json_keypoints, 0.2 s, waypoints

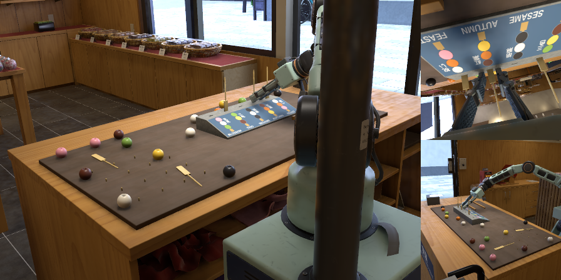R 667 -481 78, 81 12 -57, -14 99 1, 27. Base. Camera -352 532 468, 74 -58 -35, -63 -77 -5
{"arm": {"points": [569.2, -495.9, 146.1, 670.3, -504.5, 77.9, 663.6, -458.0, 78.2]}, "base": [0.0, 0.0, 0.000]}

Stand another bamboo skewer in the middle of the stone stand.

{"arm": {"points": [568.2, -495.9, 147.0, 669.3, -504.5, 78.9, 662.6, -458.1, 79.2]}, "base": [-0.1, -0.2, 0.000]}
